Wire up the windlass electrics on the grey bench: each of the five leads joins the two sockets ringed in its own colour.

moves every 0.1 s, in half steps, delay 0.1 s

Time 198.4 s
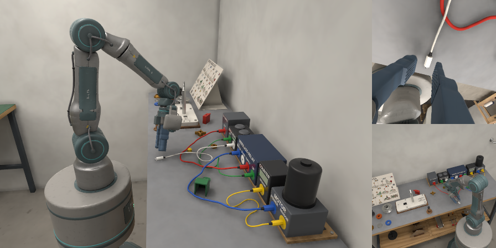C523 R475631490489592463537469412034e416513479

R497532491501502498500
R497536491
R497530491
R497520495
R496512499
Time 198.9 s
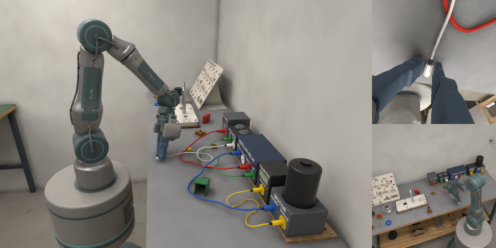C523 R475640488489592463536469412021e421513481

R497506501
R498506499500500500488
hold
hold
hold
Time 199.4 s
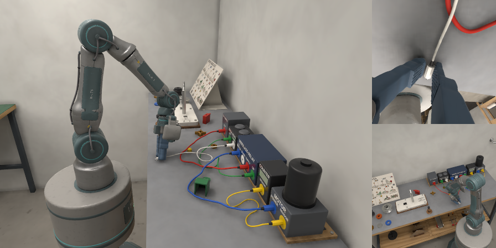C523 R475641488489593464536470412012e422513482

hold
hold
R496502499500500500496
R496502499500500500504
hold
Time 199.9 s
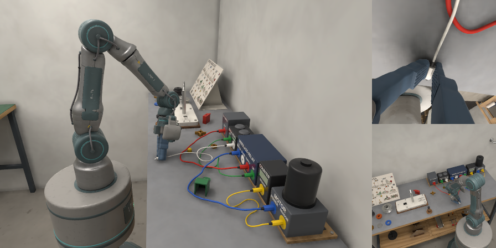C523 R475641488489592463536469412011e422514482

hold
hold
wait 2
R498482499
R500456500
R508426507
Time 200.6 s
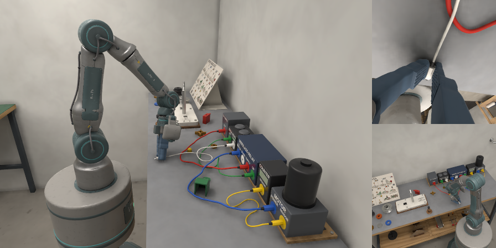C523 R475640488489592463536469412011e421513482

R519404514
R529390522
R537384529
R544380533
R546380535
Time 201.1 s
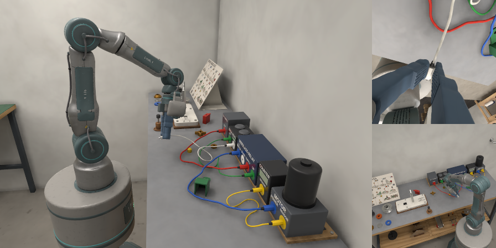C523 R481614493489593464536470412011e412512477

R545382535498504499500
R547384531498512499500
R544392522499528502500
R539406508499544502500
R526438493500554500500
